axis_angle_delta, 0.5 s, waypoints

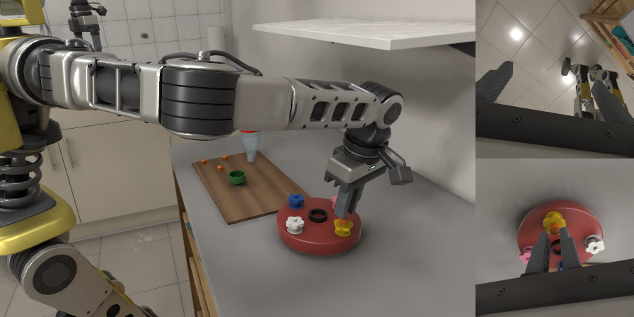R 345 -568 89, 4 20 -98, -98 17 0, 15. L 374 402 323, 0 0 -100, 0 -100 0, 110. Base. Camera -189 -830 450, 65 65 -40, 68 -73 -7

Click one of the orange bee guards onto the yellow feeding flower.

right position: 0.0 0.0 -0.4; rotation: 0.80 -0.02 0.59 0.2; gripper: 0.0
left position: -0.1 0.1 0.1; rotation: -0.69 0.67 -0.28 0.1
base: 0.0 0.0 0.0
